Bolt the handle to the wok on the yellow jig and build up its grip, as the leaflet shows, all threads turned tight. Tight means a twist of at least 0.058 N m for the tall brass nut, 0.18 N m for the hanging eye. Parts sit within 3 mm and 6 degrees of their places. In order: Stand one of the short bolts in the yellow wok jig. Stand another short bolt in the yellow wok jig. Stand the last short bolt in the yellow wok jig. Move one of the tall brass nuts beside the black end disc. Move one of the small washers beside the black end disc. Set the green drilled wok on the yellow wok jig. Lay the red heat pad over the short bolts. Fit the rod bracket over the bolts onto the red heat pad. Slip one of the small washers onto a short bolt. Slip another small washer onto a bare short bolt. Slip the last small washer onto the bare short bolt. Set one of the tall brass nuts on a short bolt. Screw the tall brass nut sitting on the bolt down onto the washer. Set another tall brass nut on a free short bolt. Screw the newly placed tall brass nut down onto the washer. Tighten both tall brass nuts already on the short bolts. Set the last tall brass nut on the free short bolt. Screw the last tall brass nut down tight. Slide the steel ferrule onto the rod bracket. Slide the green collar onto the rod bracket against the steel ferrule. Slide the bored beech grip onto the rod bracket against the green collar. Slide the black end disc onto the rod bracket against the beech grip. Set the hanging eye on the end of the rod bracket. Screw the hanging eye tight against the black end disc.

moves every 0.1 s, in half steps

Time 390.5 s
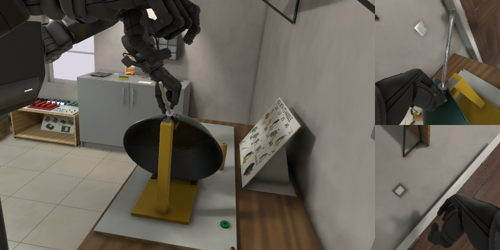C519 R497510343563577491576436489010t514523590i514556592m505536562r491534555l482533550e401533311 L488558439500600500404500528000t517466603i514457604m505462553r491464547l482465543e443488515

L499498506t498498499i500503499
L500498507500498500500t500501500i500499500
L502498506500496500500
L501498504500490500500t500502500i500498500
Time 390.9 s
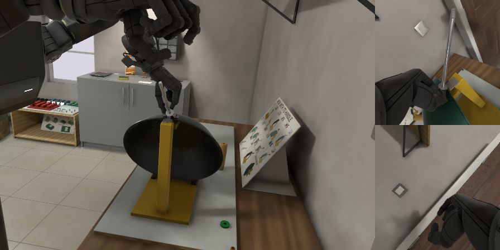C519 R497510342563577491576436489010t514523590i514556592m505536562r491534555l482533550e401533311 L488558440500600500404500528000t518467603i514456604m505462553r491464547l482465543e443488515

L498498504500462500500t499502500
L498498504500428500500e514480438
L497498502500400500500t498502500i500499500e517470410
L497498502500386500500e506450379
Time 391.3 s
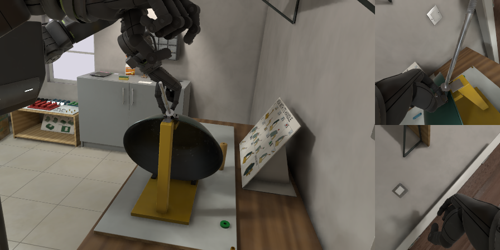C519 R497510343563577491576436489010t514523590i514556592m505536562r491534555l482533550e401533311 L488558440500600500400500502000t518469603i514455604m505462553r491464547l482465543e445485507

L497498502500382500500t498501500e488436356
L497498502502384499500t499500500i499500499e482448358
L497496502502412499500
L497496502502450499500t500499500
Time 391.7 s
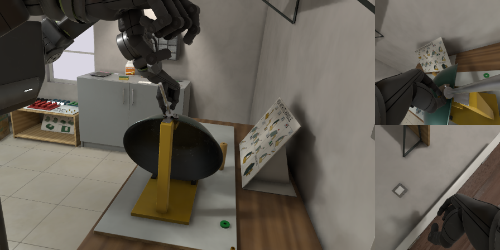C519 R497510342563577491576436488010t514523590i514556592m505536562r491534555l482533550e401533311 L488558440500600500424500435000t516470603i514453604m505462553r491464547l482465543e443477486

L498498504
Li500501500
hold
Li500501500
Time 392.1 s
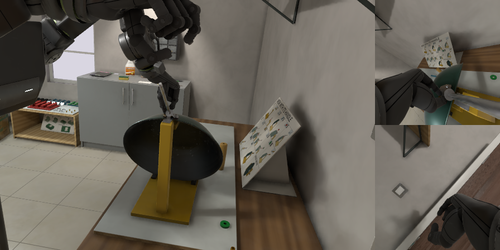C519 R497510343563577491576436489010t514523590i514556592m505536562r491534555l482533550e401533311 L488558440500600500430500429000t516470603i514453604m505462553r491464547l482465543e443477483

Lt501499500
Li500502500
hold
Lt496501501i499496501m500501509r501502508l501502507
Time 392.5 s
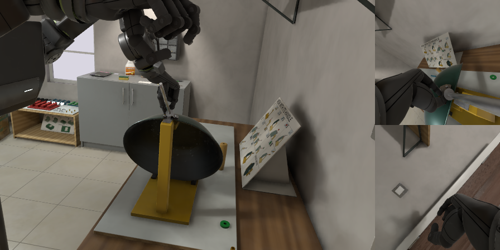C519 R497510342563577491576436489010t514523590i514556592m505536562r491534555l482533550e401533311 L488558440500600500430500429000t517469603i514453604m505462553r491464547l482465543e443477483

Lt496499501i499495501
hold
Lt498499500i500502500
L499500503t500495498i501508498m500500499r500500499l500500499
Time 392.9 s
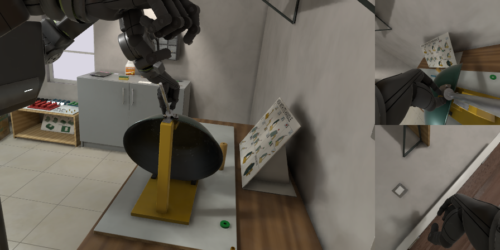C519 R497510342563577491576436489010t514523590i514556592m505536562r491534555l482533550e401533311 L488558440500600500430500429000t513469604i513449605m505464562r492466555l483467550e443477483

Lt501491496i502512496m500500497r500500497l500500498
Lt500493497i501508497
L498500504t500494498i501505499m500500497r500500498l500500498
Lm500500497r500500498l500500498
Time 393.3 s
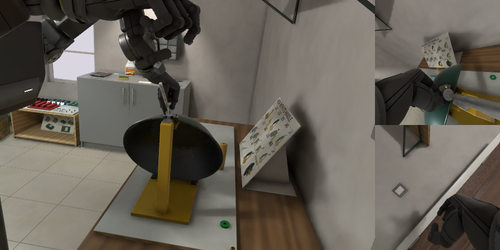C519 R497510342563577491576436489010t514523590i514556592m505536562r491534555l482533550e401533311 L488558440500600500430500429000t514468603i514455604m505463559r492466552l482467547e443477483

Lt500494498r499500498
L498500504499506498500t500493498i501505498m500500497r499500498l500500498
L498502504500532500500t500492497i501506497r500500498
L498500504500562500500t500491497i501507497m500500498r500499498l500499498e493492543
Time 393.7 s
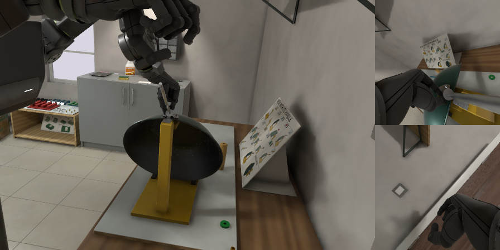C519 R497510342563577491576436489010t514523590i514556592m505536562r491534555l482533550e401533311 L488558440500600500426500432000t514468603i515456604m505463555r492466550l482467545e443477484

L496500505500582500500t500491497m500500498r500499498
L496500505500590500500i501506498m500499498e499512585
L496500505500592500500r500499499l500499499e512542608
L498500504500594500500r500499499e519570622
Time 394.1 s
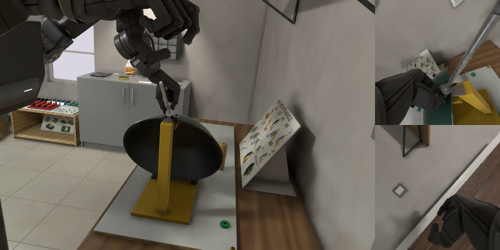C519 R497510342563577491576436489010t514523590i514556592m505536562r491534555l482533550e401533311 L488558439500600501403500475000t515465603i515459603m505463553r492465548l482466544e443478497

L499498506497594499500l500499499
L500498507499586498500t499494498i500505498r500499499
L500498507499560498500
hold
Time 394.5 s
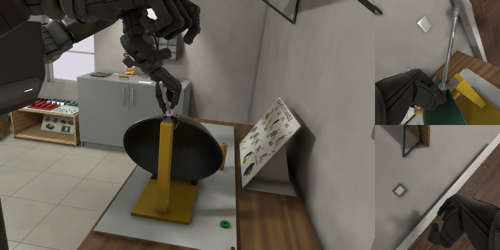C519 R497510343563577491576436489010t514523590i514556592m505536562r491534555l482533550e401533311 L488558439500600501403500524000t517464603i514458604m505462553r492464547l482465543e443487513

Lt497494498
hold
hold
L499500506i501507497
L498500504
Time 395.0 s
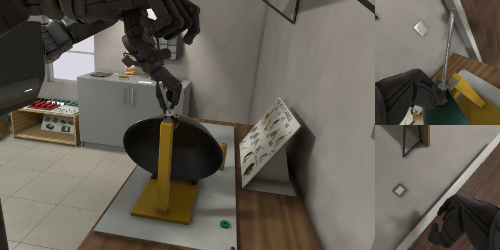C519 R497510342563577491576436489010t514523590i514556592m505536562r491534555l482533550e401533311 L488558440500600500404500528000t518463602i514457604m505462553r492464547l482465543e443488515

hold
hold
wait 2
L499498506500498500500t496498499i501504498m500500502r500500501l500500501
L499498506500496500500t496506501i500496501m500502503r500501503l500501503
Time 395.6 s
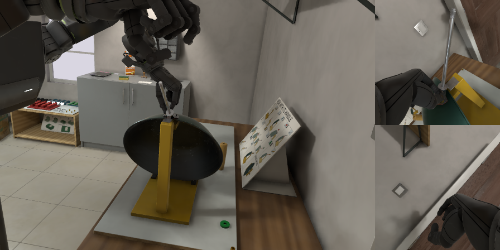C519 R497510342563577491576436489010t514523590i514556592m505536562r491534555l482533550e401533311 L488558440500600500404500528000t518462602i514457604m505463554r492464547l481465543e443488514

L499498506500488500500t495511502i498490502m500501508r500502507l501503505
L499498506500456500500t495513502i498489502m500500505r500501505l500502504
L499498506500420500500t494513502i498490502m500500503e515478432
L498498504500394500500t493510501i499496500m500500502r500500502l500500501
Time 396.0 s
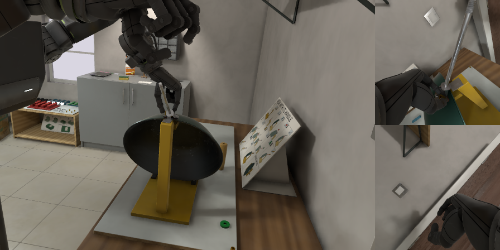C519 R497510343563577491576436489010t514523590i514556592m505536562r491534555l482533550e401533311 L488558440499600500400499507006t514474604i513447606m506463560r492466553l481467548e444486510

L497498499502386499500t498503500i500499500m500500502r500501503l501500502e507456380
L496498498502382499500t500498500l501500502e490442358
L497496499502388499500m500500501e480446357
L496496501501418497500t501497500
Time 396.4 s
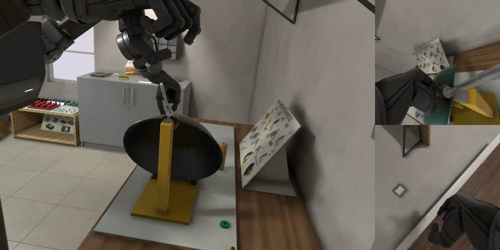C519 R497510342563577491576436488010t514523590i514556592m505536562r491534555l482533550e401533311 L488558440499600500422499438007t512475604i513446606m506464562r492467556l482467550e444478489

L497496502501456497500
hold
hold
hold
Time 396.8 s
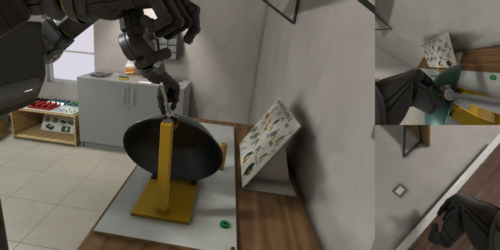C519 R497510343563577491576436489010t514523590i514556592m505536562r491534555l482533550e401533311 L488558440500600500430500429006t512474604i513447606m506464562r492467556l482467550e443476483

hold
hold
hold
hold
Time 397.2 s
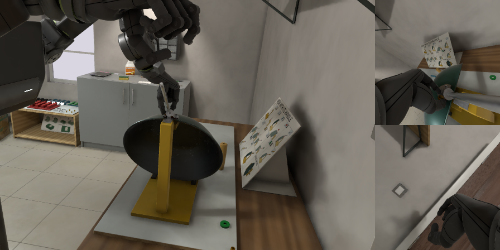C519 R497510342563577491576436489010t514523590i514556592m505536562r491534555l482533550e401533311 L488558440500600500430500429006t512474604i513446606m506464562r492467556l482467550e443477483

Lt500496500i500504500
hold
Lt500496500i500505500
Lt500501500i500505500
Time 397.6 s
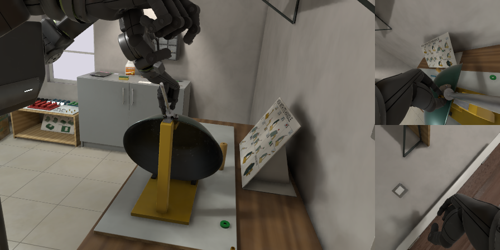C519 R497510343563577491576436489010t514523590i514556592m505536562r491534555l482533550e401533311 L488558440500600500430500429001t512471605i513450606m506464562r492467556l482467550e443477483

Li500505500
Lt501497499i501504499
L498500504t501492498i501506497m500500498r500500498l500500499
Lt501493499i501504498m500500497l500500498
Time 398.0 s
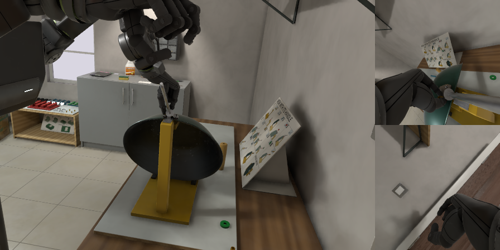C519 R497510343563577491576436489010t514523590i514556592m505536562r491534555l482533550e401533311 L488558440500600500430500429000t513470604i514454605m506464561r492467555l482467549e443477483

Lt500494499i501505498r500500497
L497500502m500500497l500500498
L498500504500516500500r500500498l500500498
L499502503500544500500i501505498m500500498r500500498
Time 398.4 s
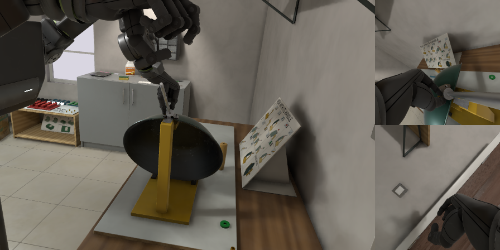C519 R497510342563577491576436489010t514523590i514556592m505536562r491534555l482533550e401533311 L488558440500600500427500432000t513469604i514454605m506463558r492467552l482467547e443477483

L499500503500572500500t500495498m500499498l500499498e493494550
L498500504500586500500t500494498i500505498r500499498e498506576
L496500505500592500500t500493498i500505499m500499498e509532600
L496500505500592500500t500492497i500506498m500500498r500499498l500499498e519562619
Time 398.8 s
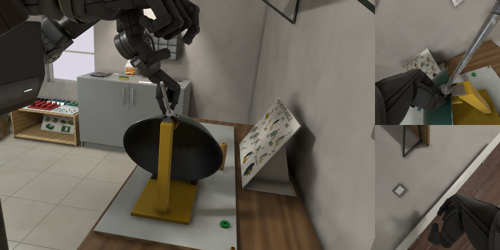C519 R497510342563577491576436489010t514523590i514556592m505536562r491534555l482533550e401533311 L488558439499600501403500474000t514467604i514457604m506462555r492466550l482466545e442477495

L499500506499592498500t500492497i501507497m500500498r500499498e515570620
L500500507499592498500t499492497i501508497m500500498
L500498507499576498500t499493497r499499498
L499498506499548498500i501505498l500500499
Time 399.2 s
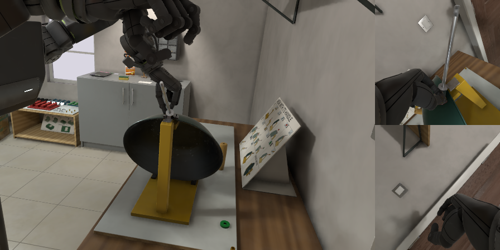C519 R497510342563577491576436489010t514523590i514556592m505536562r491534555l482533550e401533311 L488558439500600501402500519000t517464603i514459604m506462553r492465548l482465544e444487512

Li501506497
Lr500499499
hold
hold
hold
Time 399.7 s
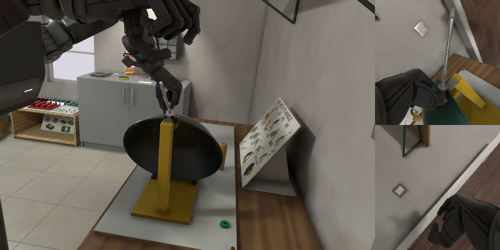C519 R497510342563577491576436489010t514523590i514556592m505536562r491534555l482533550e401533311 L488558439500600500404500528000t518463602i514458604m506462553r491464547l481465543e443488515

Lt496496499i501506498r500500501l500500501
L499498506500496500500t496502501i500499500m500500503r500502502l501501503
Lt495508502i499492501m500502505r500501504l501502506
L499498506500488500500t495510502i499490501m500501508r500501505l500501504
L499498506500456500500t494511502i498490501
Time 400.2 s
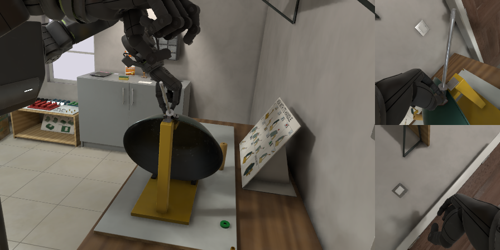C519 R497510342563577491576436489010t514523590i514556592m505536562r491534555l482533550e401533311 L488558439500600500403500526000t517466603i514453605m506464558r492465551l482467547e443488514

L499498506501420502500t494510502i499492501l500500501e515476432
L498500504500394500500t493508501i499498500m499500502r500500502l501500501
L496498501500384500500e507456380
L494498499502382499500t500499500i500502500r500500502l500500501e490442358
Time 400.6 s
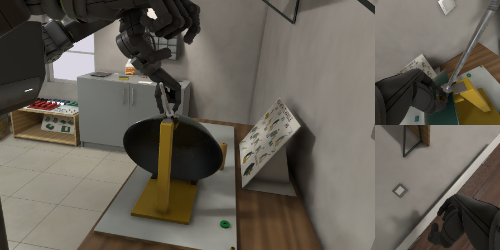C519 R497510343563577491576436489010t514523590i514556592m505536562r491534555l482533550e401533311 L488558440499600500402499483008t511476605i513447605m505464562r492466553l482467548e446484502

L497496499502386499500t502497500l500500501e480444357
L496496501502418499500
Lr500501501
L498498504
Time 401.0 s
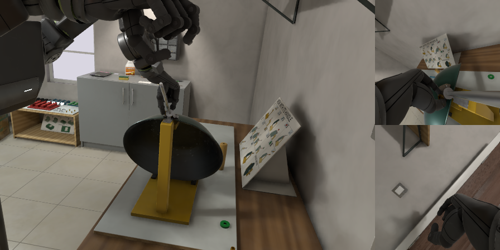C519 R497510342563577491576436488010t514523590i514556592m505536562r491534555l482533550e401533311 L488558439500600500429500430005t512474605i513448605m505464562r492466555l482467549e443477484

hold
hold
hold
Ll500500501
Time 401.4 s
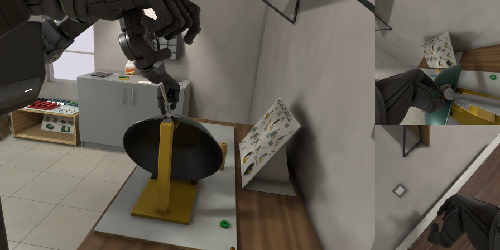C519 R497510343563577491576436489010t514523590i514556592m505536562r491534555l482533550e401533311 L488558440500600500430500429005t512474605i513448605m505464562r492466556l482467549e443477483

Lt500495500i500505500
L499500503
Lt500494500
Lt500497499
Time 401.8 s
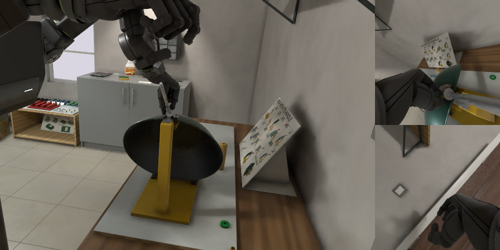C519 R497510343563577491576436489010t514523590i514556592m505536562r491534555l482533550e401533311 L488558440500600500430500429001t512471605i513451606m505464562r492466556l482467550e443477483

L498500504t501493497i501507497m500500499r500500499l501500499
Lt501490496i502510496m501500497r500500497l501500498
hold
L498500504t501491497m500500497l501500498
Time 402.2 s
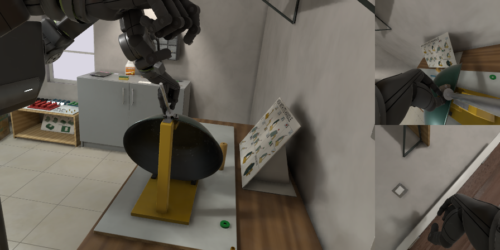C519 R497510342563577491576436489010t514523590i514556592m505536562r491534555l482533550e401533311 L488558440499600500430500429000t513468604i514454604m506464560r492467553l482467549e443477483

L498500504499516498500m500500497r500500498l500500498
L498500504499544498500r500500498e494494528
L498500504500570500500m500500497r500500498l500500498
L498500504500586500500t501490497i501508498r500500498e497506574
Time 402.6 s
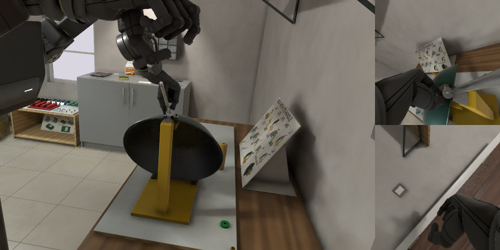C519 R497510342563577491576436489010t514523590i514556592m505536562r491534555l482533550e401533311 L488558440500600500417500444000t513467604i514456604m505464557r492467551l482467547e442476487

L498500504500592500500i501508497m500500497r500500498l500500498e510534602
L498500504500594500500t500491497r500500498e514554615
L499500506499592498500t500491497i501507497m500500498r500499498l500499498e515568617
L500498507499592498500i501505498m500499498
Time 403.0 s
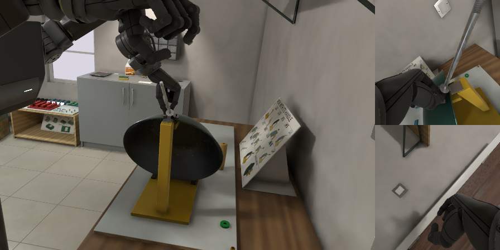C519 R497510342563577491576436489010t514523590i514556592m505536562r491534555l482533550e401533311 L488558439499600501400499494000t515464603i515459603m505463554r492467549l482466545e444482505

L499498506499576498500
L499498506499548498500r500499499l500499499
hold
Li501507497
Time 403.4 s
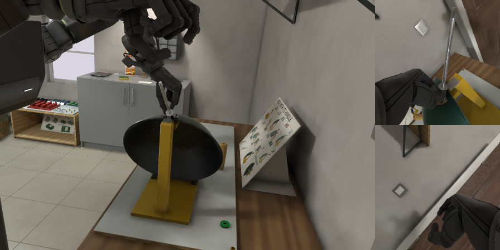C519 R497510343563577491576436489010t514523590i514556592m505536562r491534555l482533550e401533311 L488558440500600500404500528000t518463603i515458604m505462553r492465548l482465543e443488514

Lr499499499
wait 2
Li501507497r500499500
L499498506500498500500t496498499i500503499m500500502r500500501l500500501
L499498506500496500500t495505501i499496501m500501503r500501505l501503503
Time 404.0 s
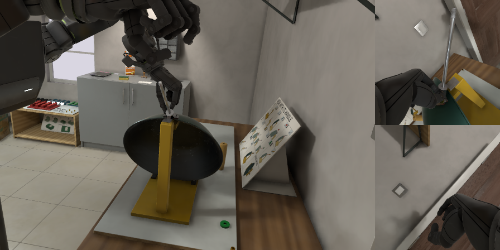C519 R497510342563577491576436489010t514523590i514556592m505536562r491534555l482533550e401533311 L488558440500600500404500528000t518462603i514458604m505463554r491464548l481465543e443488515

L498498504500488500500t495510502i499491502m500501507r500503505l501502506
L498498504500456500500t494511502i498490502m500501505r500501506l500501503
L499498506500420500500t494512502i499491501l500500502
L498500504500394500500t493509501i499496500m500500502r500499503l500500501e514468402
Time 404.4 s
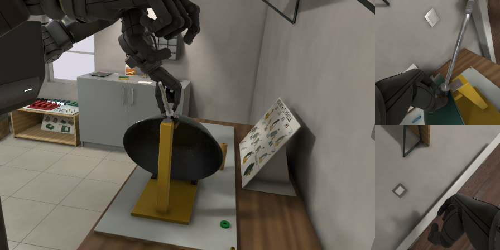C519 R497510343563577491576436489010t514523590i514556592m505536562r491534555l482533550e401533311 L488558440500600500400500499006t513474605i513447606m505464559r491466554l482467548e444486510

L497500502500386500500t495506500i500499500m500500502r500500502l501501502e500446373
L497498499502382499500t499500500i500501500l500500501e482434351
L497494499502386499500t502497500m500500502l500500501e483452362
L496494501502418499500
